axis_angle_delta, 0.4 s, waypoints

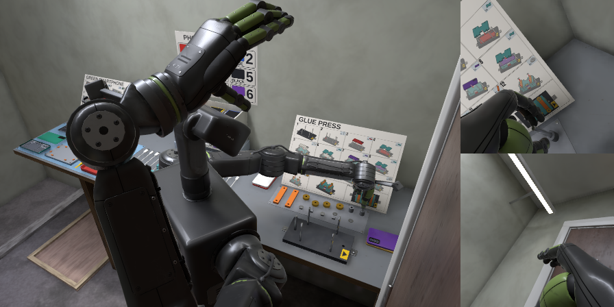R 57 -200 770, 91 15 -39, 39 4 92, 96, tips 15 -12 123, 21 106 124, 4 106 125, -13 107 122, -28 104 102. L 668 17 66, 0 0 -100, -85 -53 0, 24, tips 16 -27 124, 24 -67 126, 6 -67 125, -10 -40 66, -22 -39 60. Base. Camera -182 -570 920, 38 74 -55, 87 -48 -4

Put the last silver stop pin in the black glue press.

right position: 0.0 0.0 0.0
left position: 0.0 0.0 0.0; gripper: 1.3; thumb: 0.0 -0.6 0.0; index: 0.0 0.9 0.0; middle: 0.0 0.7 0.0; ring: 0.0 0.0 -0.1; little: 0.0 0.0 0.0
base: 0.0 0.0 0.0
